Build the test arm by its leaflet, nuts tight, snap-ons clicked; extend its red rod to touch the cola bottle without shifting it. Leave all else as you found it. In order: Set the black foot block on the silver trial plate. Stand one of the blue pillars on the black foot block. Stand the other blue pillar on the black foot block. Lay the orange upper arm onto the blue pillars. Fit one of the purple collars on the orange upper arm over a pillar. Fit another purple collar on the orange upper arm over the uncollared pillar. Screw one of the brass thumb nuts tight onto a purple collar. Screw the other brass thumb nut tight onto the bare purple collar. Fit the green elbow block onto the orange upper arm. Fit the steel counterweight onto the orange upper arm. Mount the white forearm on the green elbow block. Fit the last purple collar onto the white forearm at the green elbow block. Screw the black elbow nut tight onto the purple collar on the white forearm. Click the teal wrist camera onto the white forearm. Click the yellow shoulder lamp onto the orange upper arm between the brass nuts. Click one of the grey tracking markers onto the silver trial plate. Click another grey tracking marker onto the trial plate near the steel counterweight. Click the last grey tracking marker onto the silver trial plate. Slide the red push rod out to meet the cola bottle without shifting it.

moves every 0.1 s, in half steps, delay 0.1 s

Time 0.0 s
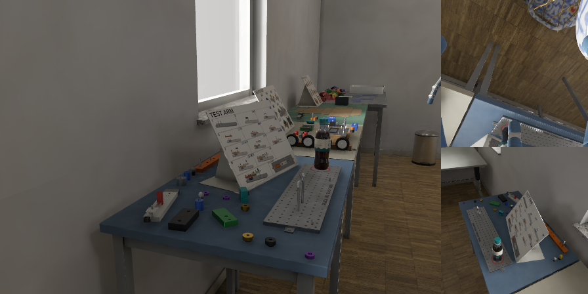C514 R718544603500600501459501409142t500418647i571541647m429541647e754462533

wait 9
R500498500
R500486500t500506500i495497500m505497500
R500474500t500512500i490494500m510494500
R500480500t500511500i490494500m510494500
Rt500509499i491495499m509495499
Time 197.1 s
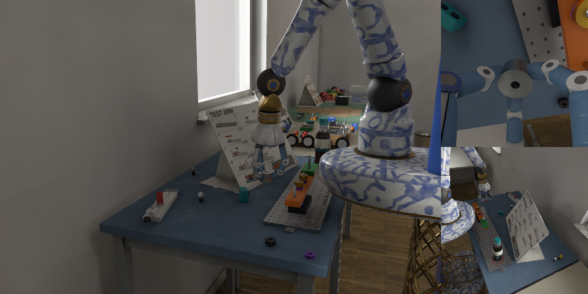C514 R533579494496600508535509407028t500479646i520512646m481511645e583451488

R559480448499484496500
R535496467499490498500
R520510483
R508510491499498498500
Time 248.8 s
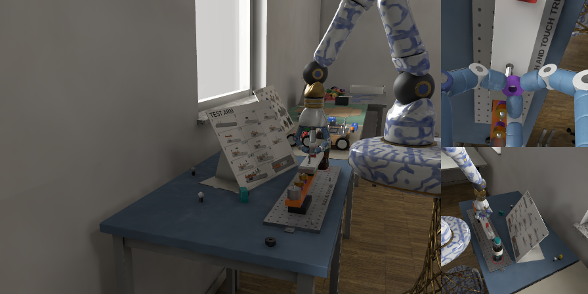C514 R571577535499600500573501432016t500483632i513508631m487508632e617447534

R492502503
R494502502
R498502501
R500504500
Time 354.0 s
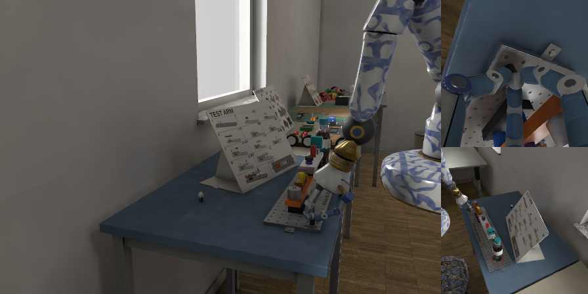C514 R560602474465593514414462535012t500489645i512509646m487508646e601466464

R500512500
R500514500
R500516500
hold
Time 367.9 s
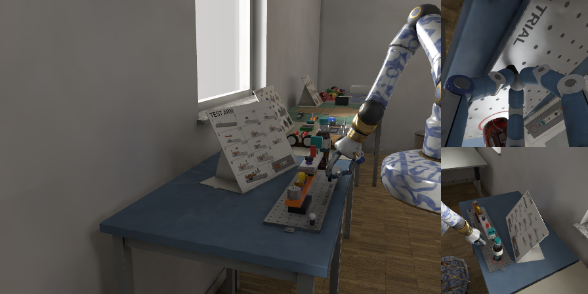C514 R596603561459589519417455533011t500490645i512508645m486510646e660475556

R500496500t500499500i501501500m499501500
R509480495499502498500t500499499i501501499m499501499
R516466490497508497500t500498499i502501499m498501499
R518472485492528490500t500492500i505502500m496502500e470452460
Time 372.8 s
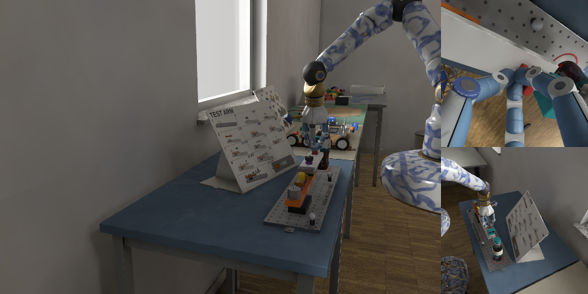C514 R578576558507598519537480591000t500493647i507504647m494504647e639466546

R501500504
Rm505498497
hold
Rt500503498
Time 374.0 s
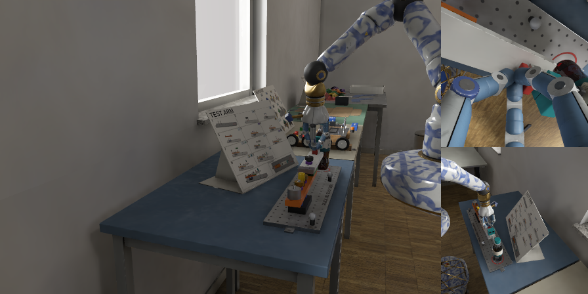C514 R579576559506598519538480590000t500492647i507503647m494504647e640466546

hold
R499500503
R499500504501498497500
hold
R501500502500500500500
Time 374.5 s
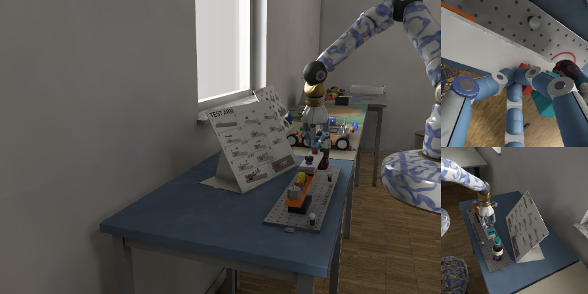C514 R579576559507598520537479591000t500492647i507503647m494504647e640466547

hold
hold
hold
hold
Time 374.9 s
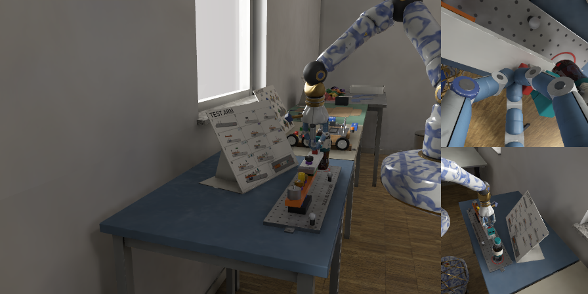C514 R579576559507598520537479591000t500492647i507503647m494504647e640466547

hold
hold
hold
R500500500
R498500494
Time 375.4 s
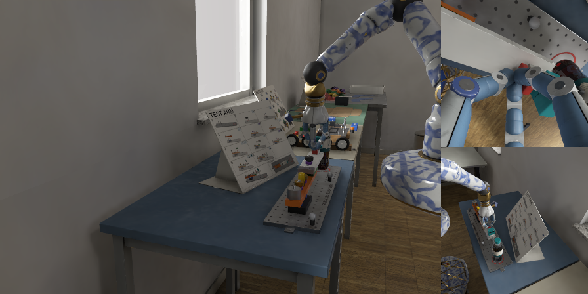C514 R579576559507598520537479591000t500492647i507503647m494504647e640466547

R496500487498500501500
R492500484
R492500482
R492500482
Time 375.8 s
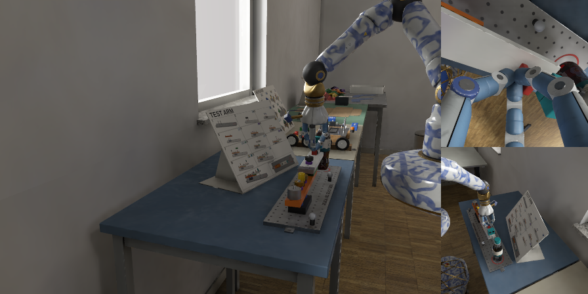C514 R578576556507598519537480591000t500492647i507503647m494504647e638466546

R492500482
R494500481
R494500483
R492500484
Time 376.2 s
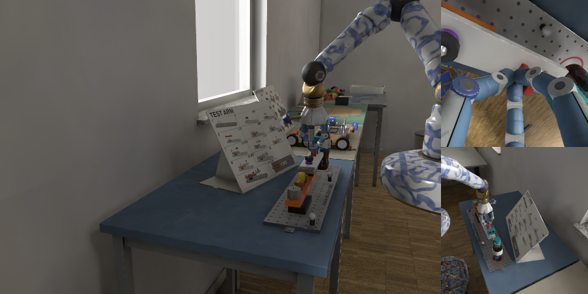C514 R576576552507598519537480591000t500492647i507503647m494504647e636466546

R492500482
R492500482
R494500483e487496492
R497500491
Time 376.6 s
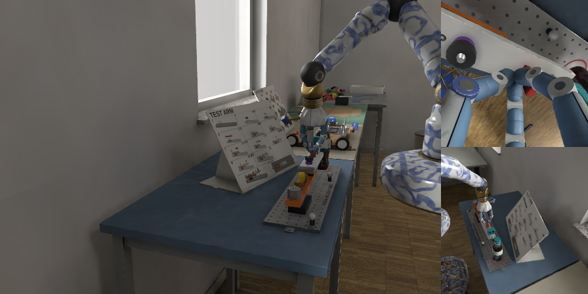C514 R574576548507598519537480591000t500492646i507504647m494504647e635466545

hold
R500500500
hold
R499494498
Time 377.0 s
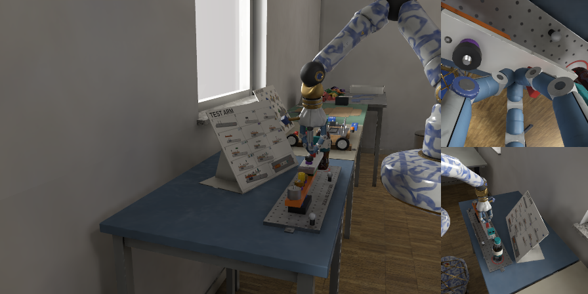C514 R574576548507598519537480591000t500492646i507504647m494504647e634465544

R499472496t500496499i502501499m498502499
R497446491t500482501i513508501m486509501
R491418480491500503500t500475500i520512500m478514500
R489400472481502506500t500478500i519512500m479512500e551472477
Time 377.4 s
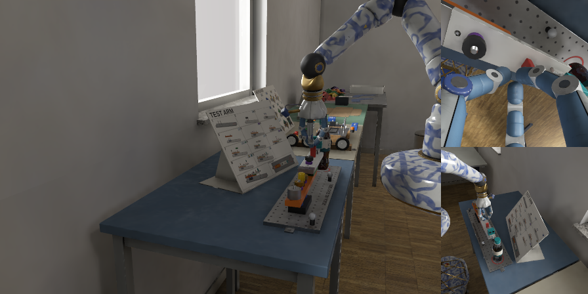C514 R573565545505599516537483591024t500477647i516509647m484511647e639461541

R489406474477500508500e547478482
R490422476479500507500m494503500
R492444482485500505500t500499500
R494464487489500504500
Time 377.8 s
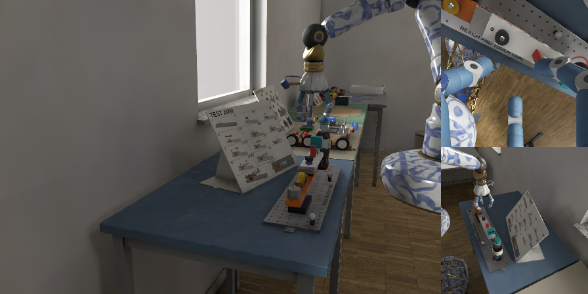C514 R571547540500600503538497592051t500466646i528517646m471518647e647457538

R496482495t500501500m500499500
hold
hold
hold
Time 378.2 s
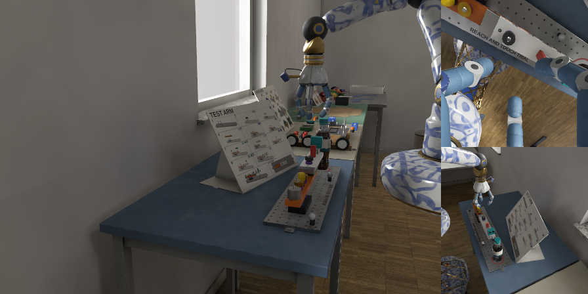C514 R570545539499600500538500592051t500466646i528517646m471517647e648457538

Rm501499500
hold
hold
hold
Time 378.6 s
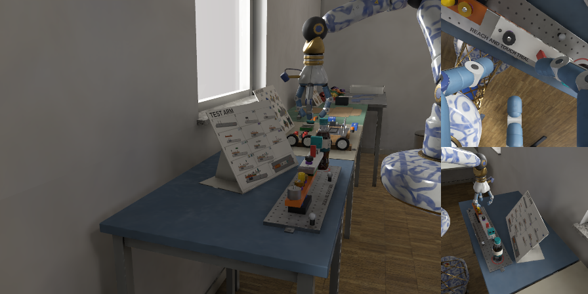C514 R570545539499600500538500592050t500466646i528517646m471517647e648457538

hold
hold
hold
hold
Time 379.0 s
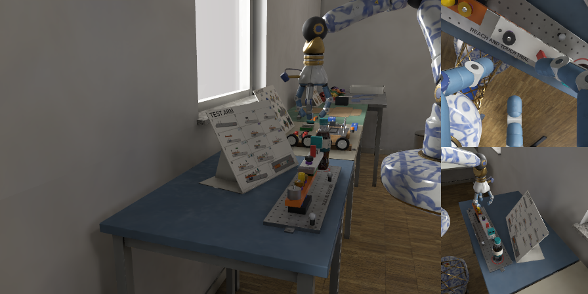C514 R571545539499600500538500592050t500466646i528517646m472516647e648457538

done
